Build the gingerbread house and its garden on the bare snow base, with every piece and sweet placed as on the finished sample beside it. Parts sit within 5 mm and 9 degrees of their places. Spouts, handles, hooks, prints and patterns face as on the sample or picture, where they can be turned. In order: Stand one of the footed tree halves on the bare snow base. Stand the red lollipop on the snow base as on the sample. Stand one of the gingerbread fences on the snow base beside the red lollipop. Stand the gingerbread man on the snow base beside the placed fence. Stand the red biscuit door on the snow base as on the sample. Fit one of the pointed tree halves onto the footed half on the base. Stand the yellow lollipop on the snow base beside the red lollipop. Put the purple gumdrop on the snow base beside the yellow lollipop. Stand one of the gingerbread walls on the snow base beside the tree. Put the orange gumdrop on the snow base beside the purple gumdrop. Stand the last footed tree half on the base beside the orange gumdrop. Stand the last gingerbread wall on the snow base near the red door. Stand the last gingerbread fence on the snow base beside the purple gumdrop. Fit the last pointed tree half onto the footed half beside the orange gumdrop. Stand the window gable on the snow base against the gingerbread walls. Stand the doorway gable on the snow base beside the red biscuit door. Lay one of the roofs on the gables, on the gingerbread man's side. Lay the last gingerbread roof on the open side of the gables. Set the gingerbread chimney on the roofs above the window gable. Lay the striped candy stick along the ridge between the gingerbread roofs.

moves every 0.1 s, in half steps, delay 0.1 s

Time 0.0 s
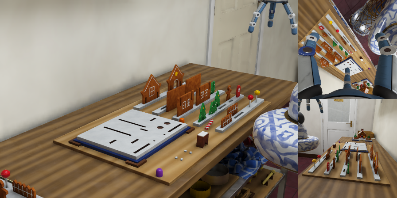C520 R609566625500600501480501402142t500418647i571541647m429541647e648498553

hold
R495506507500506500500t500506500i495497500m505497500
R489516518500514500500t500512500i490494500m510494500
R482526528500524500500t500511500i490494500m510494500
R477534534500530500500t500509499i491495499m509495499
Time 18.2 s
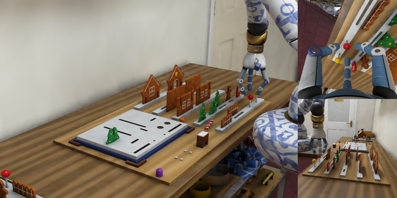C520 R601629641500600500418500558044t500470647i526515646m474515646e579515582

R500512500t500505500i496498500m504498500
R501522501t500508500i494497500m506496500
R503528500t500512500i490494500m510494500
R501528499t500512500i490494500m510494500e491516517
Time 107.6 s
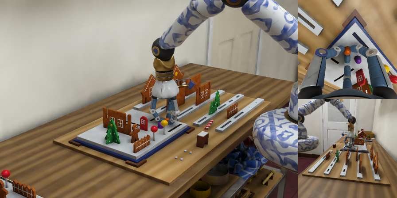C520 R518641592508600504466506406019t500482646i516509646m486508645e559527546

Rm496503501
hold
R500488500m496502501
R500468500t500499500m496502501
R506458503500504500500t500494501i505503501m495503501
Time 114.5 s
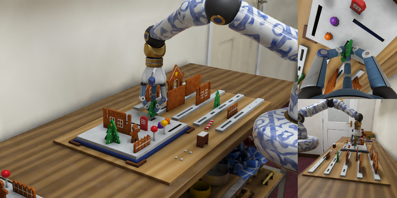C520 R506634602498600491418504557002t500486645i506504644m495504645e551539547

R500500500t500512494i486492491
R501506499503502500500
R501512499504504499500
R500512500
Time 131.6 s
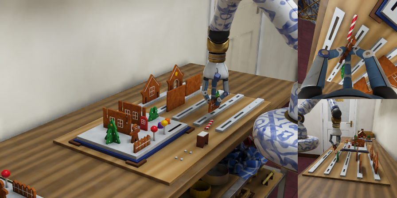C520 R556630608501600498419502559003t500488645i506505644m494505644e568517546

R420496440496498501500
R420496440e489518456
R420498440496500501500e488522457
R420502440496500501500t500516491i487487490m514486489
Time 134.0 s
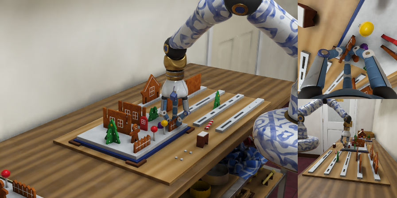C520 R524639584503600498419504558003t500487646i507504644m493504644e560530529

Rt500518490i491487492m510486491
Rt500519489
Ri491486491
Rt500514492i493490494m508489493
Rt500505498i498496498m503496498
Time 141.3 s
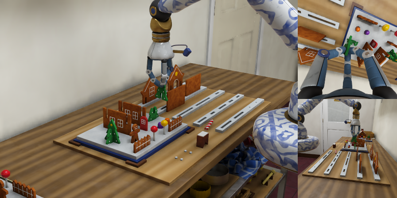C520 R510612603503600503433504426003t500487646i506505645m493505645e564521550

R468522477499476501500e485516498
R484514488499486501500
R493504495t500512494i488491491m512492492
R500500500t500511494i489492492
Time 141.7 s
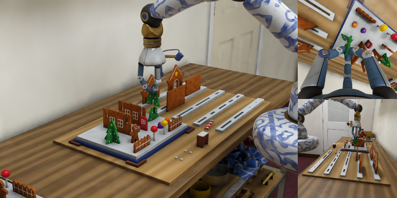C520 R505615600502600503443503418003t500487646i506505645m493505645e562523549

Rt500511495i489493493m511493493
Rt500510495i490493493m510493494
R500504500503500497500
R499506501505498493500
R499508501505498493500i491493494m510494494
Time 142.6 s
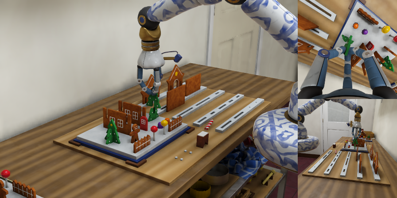C520 R505618600506600505444508418004t500487646i507505645m493505645e560526549

R501524501t500510495i489493493m511493493
R500524500
R500524500t500511495
R500522500
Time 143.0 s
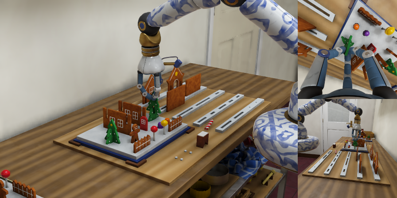C520 R505623600506600505444508418004t500487646i507505645m493505645e558528549

R500520500
R500522500
R500522500
R500514500t500509496i490493494m510493494
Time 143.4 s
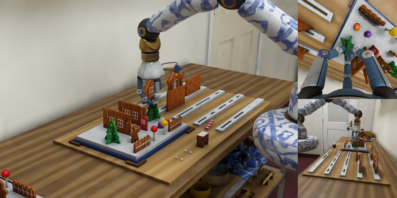C520 R505628600506600505444508418004t500487646i507505645m493505645e557529549

Ri491493494m509494494
hold
Ri491494494
Rt500507497i493495496m506496496
Rt500502499i498498499m502499499
Rt500499500i501500500m499500500
Rt500499500i501501500m499500500
Rt500498500i501501500m499501500
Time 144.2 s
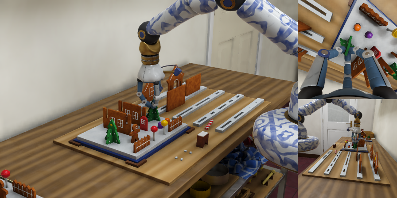C520 R505629600506600505444508418008t500485647i508506646m491506645e557530549

Rt500498500i502501500m498501500
Rt500494500i507503500m494503500
Ri508504501m493504501
Rt500497500i507503501m493503501
hold
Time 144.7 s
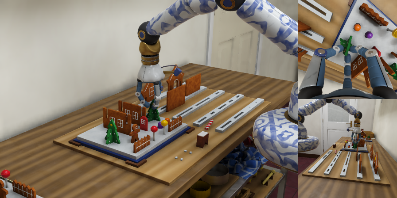C520 R505629600506600505444508418021t500479647i515510646m485509646e557530549

R500496500
R500474500i501500500
R499452499500502500500i501500500
R500446503500504500500e513484496
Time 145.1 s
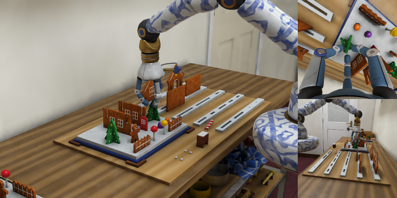C520 R505623600506600505443508418024t500479647i517510647m483510646e558527549

R500454508499506501500t500498500i503502500m497502500e508490500
R499466523496516501500t500495500i505503500m495503500
R500476535496526501500
R500484544496534501500
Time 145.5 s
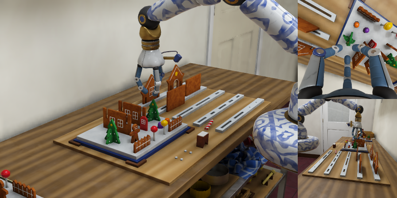C520 R505616605505600503434505425033t500475647i521512646m479512646e559527552

R500488547496536504500
R499490550496536504500
R501490551496536504500
R501490548496536504500
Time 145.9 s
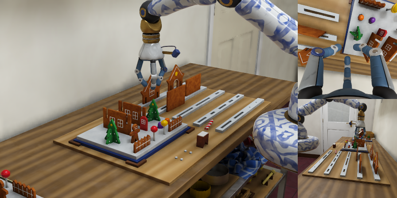C520 R505614615503600498416501445035t500474647i522513647m478513646e558529559

R501490548496536504500
R501490548496536504500
R499492550496536504500
R500492547496536504500e493518534
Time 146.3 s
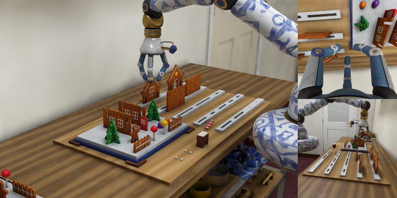C520 R505612625499600495405497470035t500474647i522513647m478513646e557532567

R500492547496538504500e493520534
R501492548496536504500
R502494550496536504500
R499496550496536504500
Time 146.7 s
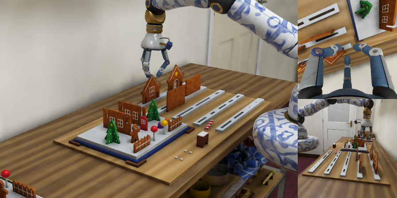C520 R505610635494600493400494497035t500474647i522513647m478513646e556536575

R501498548494536505500
R501500548496536504500
R501502548496538504500
R501506548496538504500
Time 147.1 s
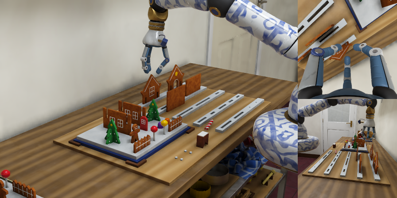C520 R505611645489599491403492524035t500474647i522513647m478513646e557541583

R501508548496536504500
R501510548496536504500
R500512547496534504500
R498512540497530506500
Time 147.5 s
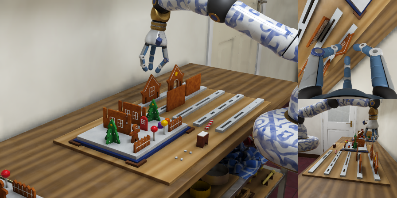C520 R505613655484598491413491549035t500474647i522513647m478513646e559546592

R500512530498524504500
R501506516499514501500
R501502507
hold
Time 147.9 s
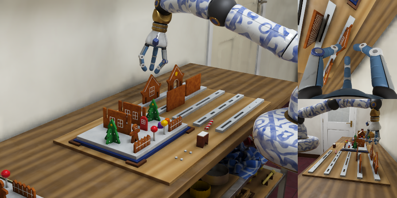C520 R505614660482598492420490559035t500474647i522513647m478513646e560549596

hold
R499510499t500503500i498499500m502499500
R500524497t500505500i496497500m504498500
R500534497e489512491
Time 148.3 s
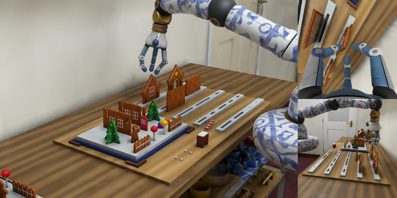C520 R505617659482598492420490559031t500477647i521512647m479512646e560549596

R500540500t500503499i497498499m502498499
R500542500t500510496i489494495m511494495
R500538500t500505500i496498500m503498500
R499522499i493497501m506496501
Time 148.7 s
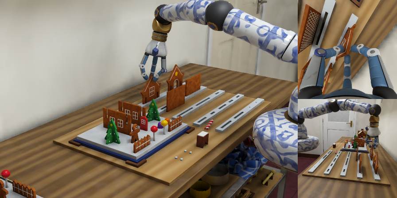C520 R505625659482598492420490559014t500485645i513507644m487508644e558553595

Rt500501502i500500503m499500503
R500500500t500504501i497498501m502499501
Rt500502499i497498499m502499499
Rt500510495i487492492m513493493
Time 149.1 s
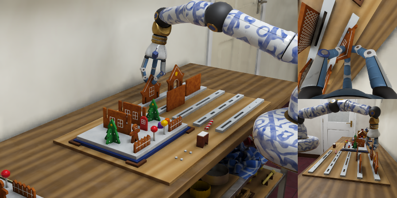C520 R505626659482598492420490559012t500486647i512507647m487508646e558553595

R500496500t500516490i479487485m521488486
R500476500t500518490i479487485m520488486
R500456497t500518490m517488488
R495448486t500518490i480487485m519488486
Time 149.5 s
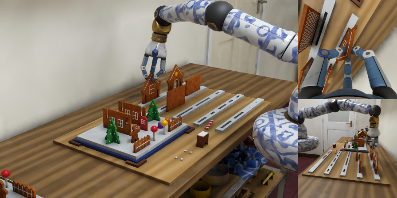C520 R505622659482598492420490559003t500488645i507505644m493505643e558551595

R486448470m518488487
R474452445499500499500t500517490
R465454424497500497500
R461458411496500496500i482488487m516489488e483474440
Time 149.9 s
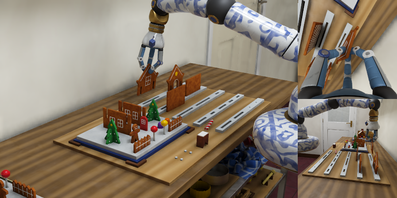C520 R500612648482598491420491559002t500488645i507505644m494505643e557544587

R460460409
R458462408499498496500
R458462408497498494500t500516491
R458466408
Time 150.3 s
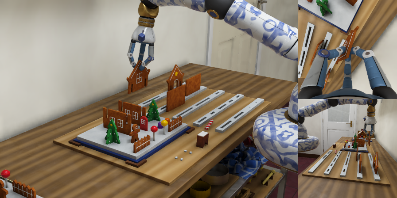C520 R491603629486598490419494558003t500488645i507505644m494505643e554539574

R457468409497500497500
R458470408496498496500i483489487m515490489
R457478406e489506461
R456492405497498497500e486512458
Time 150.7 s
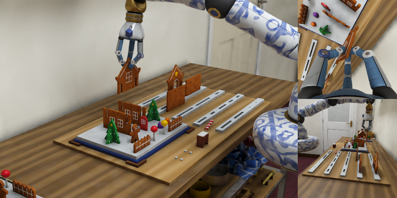C520 R482597609488599488419497558003t500488645i507505644m494505643e553538565

R457502406497500497500e486516464
R466514422497500497500e487516471
R476522441496500498500e488516478
R486518467
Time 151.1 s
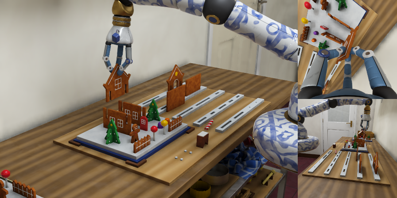C520 R474600592490599486419500558003t500488645i507505644m494505643e550542559

hold
hold
hold
R500506503494498500500
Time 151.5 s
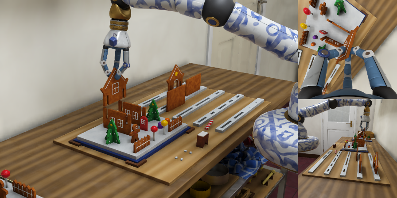C520 R473601591490598486419500558003t500488645i507505644m494505644e550542558

R498510504492496500500
R498512504494498500500
R500510500497500500500
R501510499
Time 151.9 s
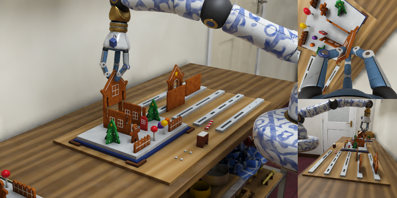C520 R473603591490598482418503557003t500488645i507505644m494505644e549544561

R501514501
R501522501
R500528500
R500532500
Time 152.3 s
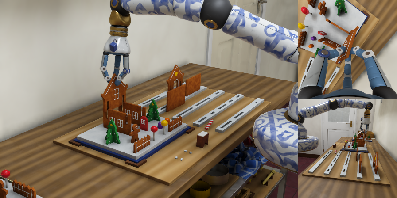C520 R473608591490598481418503557003t500488645i507505644m494505643e548545560

R500534500
R500530500
R500526500
R500528500
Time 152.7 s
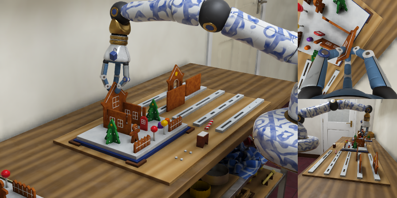C520 R473615591491598481418503557003t500488645i507505644m494505644e548547559

R500534500
R500532500
R500524500
R500512500
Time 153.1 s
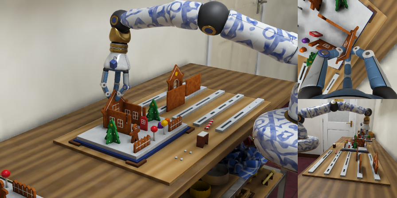C520 R473621591491598481418503557003t500488645i507505644m494505643e547549559

R501504501
hold
hold
R500500500
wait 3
R500500500
hold
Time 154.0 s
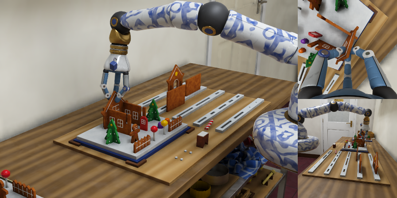C520 R473621591490598481418503557003t500488645i507505644m494505643e547549559

hold
hold
Rt500511494i488492491m511492492
R501502501t500503498i496497498m503498498
R500504503t500499500i501500500m499500500
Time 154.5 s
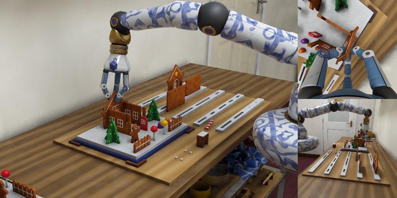C520 R473621591490598481418503557004t500487646i507505644m494505644e547549559

Rt500499500i501501500m499501500
Rt500499500i501501500m498501500
Rt500498500i502501500m498501500
Rt500495500i506503500m494503501
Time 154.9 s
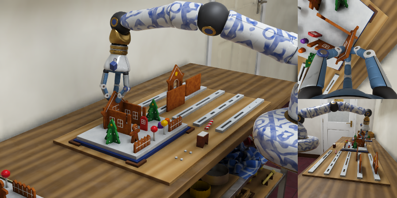C520 R473622591490598481418503557008t500485646i509507645m492507643e547549559

Rt500494500i508503501m492503502
Rm493503502
Rt500499501i504502502m495502502
R500492500i502501501
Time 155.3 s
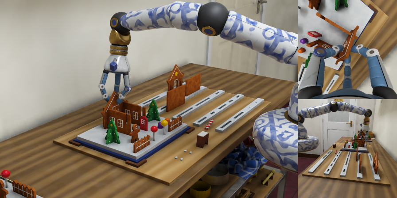C520 R473622591490598481418503557022t500479646i516509646m485510646e547549559

R500470500i502501501m498500501
R499448501
R500442503
R505450509501500499500t500497500i503501500m497502500
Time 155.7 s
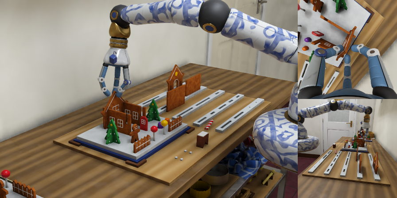C520 R473613592490598482418503557024t500480647i517510647m483510646e548546560

R517466530506500497500t500494500i505503500m495503500
R530482556510500496500m495503500
R541494577512500495500
R549502588513500493500
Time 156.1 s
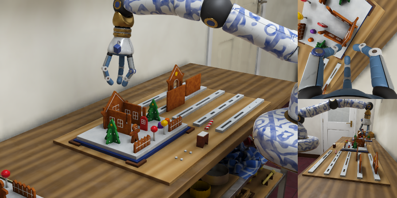C520 R479608602493599487418501557035t500474647i522513647m478513646e550543563

R551506594516500494500e504500516
R551508594517500492500
R551508591517500492500
R551508594516500494500
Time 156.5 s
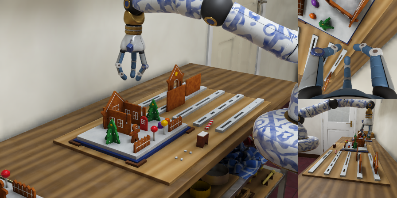C520 R490610623498600499418499557036t500474647i522513647m477513646e551543567

R550508593516498494500
R550510593517500492500
R550508593517500492500
R550506593519500494500e500512524
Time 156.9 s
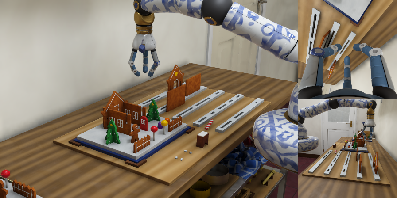C520 R501611643503599510417497556036t500474647i522513647m477513646e552544574

R551506594517500495500e500514527
R550508593516500494500
R551506594517500492500
R551506594517500492500
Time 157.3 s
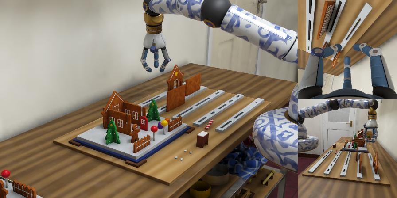C520 R513613663508597522417495556036t500474647i522513647m477513646e553548582

R551506591517500495500
R551506594517500495500
R551504594517500492500
R550504590517500492500
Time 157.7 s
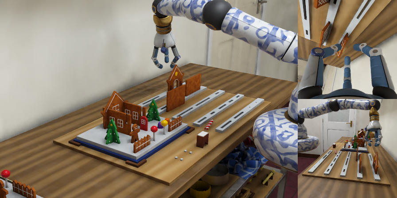C520 R524614683513594533417492555036t500474647i522513647m477513646e556552592

R542504578514500495500e515528537
R533502559511500498500e510524532
R517502533507498499500
hold
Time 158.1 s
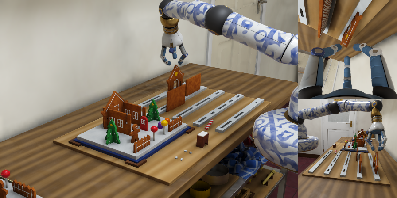C520 R531614696516590540416491554036t500474647i522513647m477513646e559557599

hold
hold
R501510501t500504500i497498500m503498500
R503522503t500505500i496497500m504498500
